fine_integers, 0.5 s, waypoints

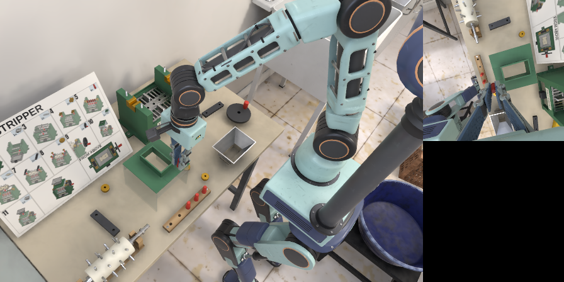R 311 288 969, 0 0 -100, 100 -1 0, 11. Base. Camera -7 683 1749, 31 -52 -80, -75 -64 13
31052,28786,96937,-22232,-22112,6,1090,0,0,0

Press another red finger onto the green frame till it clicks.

45924,16937,98455,-22247,-22120,18,0,-23,10,1
